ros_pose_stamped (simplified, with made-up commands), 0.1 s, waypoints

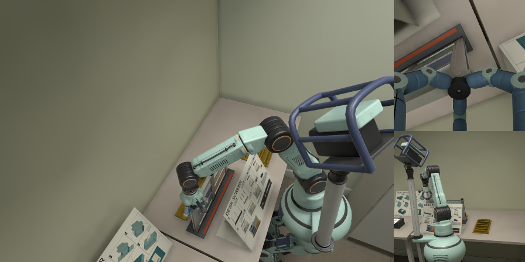R 445 244 246, 0 0 -100, 94 35 0, 22, tips 0 -19 131, 17 9 132, -16 10 132. Base. Camera 213 721 1266, 24 -65 -72, -96 -27 -8
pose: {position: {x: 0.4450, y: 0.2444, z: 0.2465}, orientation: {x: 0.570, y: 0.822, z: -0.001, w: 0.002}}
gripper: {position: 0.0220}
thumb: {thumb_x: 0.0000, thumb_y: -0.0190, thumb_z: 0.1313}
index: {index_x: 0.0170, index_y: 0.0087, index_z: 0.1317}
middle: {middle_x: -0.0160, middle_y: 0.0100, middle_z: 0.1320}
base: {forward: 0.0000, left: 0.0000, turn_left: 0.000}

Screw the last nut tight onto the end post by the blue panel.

pose: {position: {x: 0.4447, y: 0.2437, z: 0.2471}, orientation: {x: 0.805, y: 0.594, z: 0.001, w: 0.001}}
gripper: {position: 0.0077}
thumb: {thumb_x: 0.0000, thumb_y: -0.0160, thumb_z: 0.1295}
index: {index_x: 0.0103, index_y: 0.0061, index_z: 0.1278}
middle: {middle_x: -0.0098, middle_y: 0.0059, middle_z: 0.1279}
base: {forward: 0.0001, left: 0.0001, turn_left: -0.001}
